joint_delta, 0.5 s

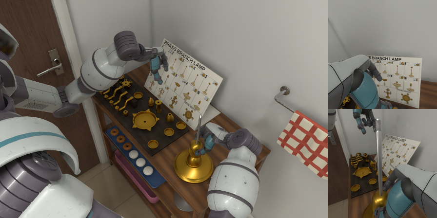R joints 43 46 -33 95 95 -71 -17, 610 -191 160, -39 36 -85, 65 76 2, 28, tips 21 24 153, 22 89 154, 9 56 79. L joints 45 17 -25 123 7 -108 67, 667 95 325, 19 -29 -94, -85 -53 -1, 42, tips 22 -15 153, 21 -100 154, 8 -55 93. Torso joints 539. Base. Camera 61 -608 1117, 44 51 -74, 76 -65 0

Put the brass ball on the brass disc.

R493496498494494507490501t500499500i500501500m500500500 L500500500501500500500499t500500500i500500500m500500500 B500500500
